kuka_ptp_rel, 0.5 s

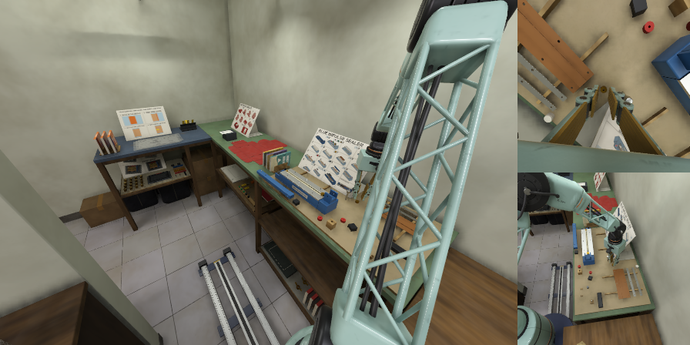R joints 63 35 104 1 41 -13, 376 -670 64, 1 0 -100, 77 64 1, 26. Torso joints 46. Base. Camera 56 162 648, 72 -45 -53, -53 -85 0

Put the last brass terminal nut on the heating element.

PTP_REL {A1 -0.04, A2 1.08, A3 0.47, A4 0.02, A5 -1.55, A6 0.00}
GRIP(22.6)
